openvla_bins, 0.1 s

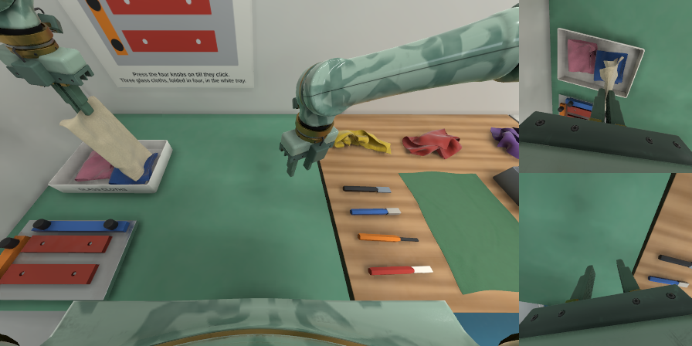R 102 -13 446, -1 58 82, 91 -34 25, 40. L -411 -150 403, -14 57 81, 99 9 11, 5. Base. Head 0 55. Camera 1288, 0 -57 -82

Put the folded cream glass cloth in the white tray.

128 128 128 128 128 128 93 122 130 131 128 125 130 14 128 128 128 128 128
